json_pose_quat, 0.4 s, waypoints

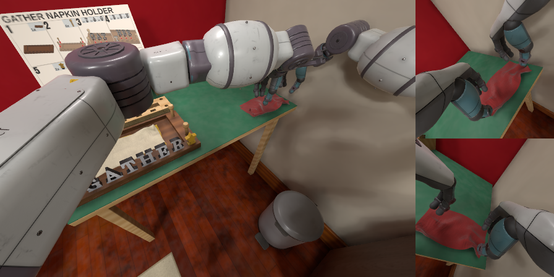R 806 -533 97, 0 1 -100, 99 17 0, 40, tips 21 28 153, 30 88 155, 6 88 154. L 753 -382 96, 0 -1 -100, -99 11 0, 41, tips 21 -28 153, 30 -88 154, 6 -89 154. Base. Camera 257 -18 458, 65 -15 -75, -23 -97 0
{"right": {"position": [0.806, -0.533, 0.097], "rotation": [0.003, -0.645, -0.764, -0.001], "gripper": 0.040, "thumb": [0.021, 0.028, 0.153], "index": [0.030, 0.088, 0.155], "middle": [0.006, 0.088, 0.154]}, "left": {"position": [0.753, -0.382, 0.096], "rotation": [0.002, 0.667, -0.745, 0.002], "gripper": 0.041, "thumb": [0.021, -0.028, 0.153], "index": [0.030, -0.088, 0.154], "middle": [0.006, -0.089, 0.154]}, "base": [0.000, 0.000, 0.000]}

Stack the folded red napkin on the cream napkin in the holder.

{"right": {"position": [0.799, -0.534, 0.022], "rotation": [0.003, -0.652, -0.758, -0.001], "thumb": [0.022, 0.028, 0.153]}, "left": {"position": [0.749, -0.377, 0.021], "gripper": 0.040, "index": [0.030, -0.089, 0.154]}}
